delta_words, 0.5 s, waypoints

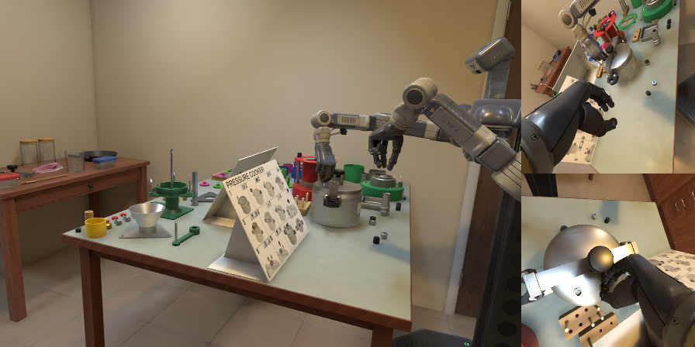R 274 315 1431, -10 94 33, 28 34 -90, 12, tips 15 32 124, 24 59 126, 6 60 125, -10 40 66, -21 39 60. L 380 181 1038, -1 100 0, 32 0 -95, 21, tips 15 -29 124, 24 -65 125, 6 -65 126, -10 -40 66, -22 -39 60. Base. Camera 493, 1 21 98, 100 -4 0

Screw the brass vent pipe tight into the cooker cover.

R left 2 down 1 cw 28 close 12t501512497i500493498m500494499r500500498l500500500 L right 0 open 1t500500500i500500500m500500500r500500500l500500500
